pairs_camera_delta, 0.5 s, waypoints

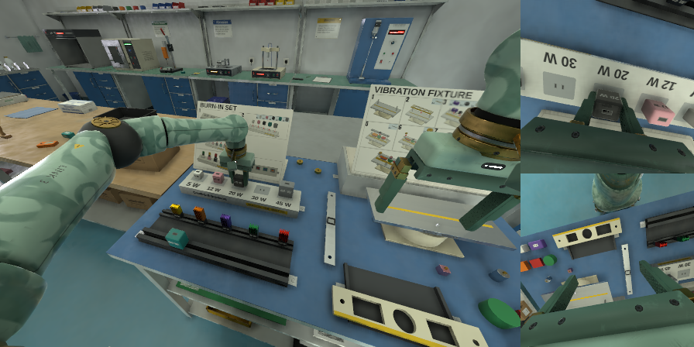R 257 60 272, 0 78 63, -96 -18 22, 110. L -78 28 651, 0 77 63, -96 -17 21, 39. Base. Camera 457, 0 -78 -63

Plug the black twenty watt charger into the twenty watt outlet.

R: position x=+0 y=+0 z=+2 rotation rx=-0.1 ry=+0.0 rz=+0.0 | L: position x=+0 y=+4 z=+3 rotation rx=-0.4 ry=-0.1 rz=+0.1 grip=-10 | base forward=+0 left=+0 turn_left=+0.0
